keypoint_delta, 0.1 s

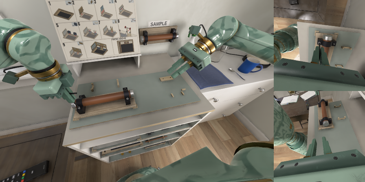R 147 260 321, -71 66 -24, -33 -1 95, 20. L -253 307 224, -1 100 1, -12 -1 99, 4. Base. Head -20 49. Camera 443, 0 76 65, 100 0 0

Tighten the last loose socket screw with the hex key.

R500500500 L500506501499500494502499504 B500500500
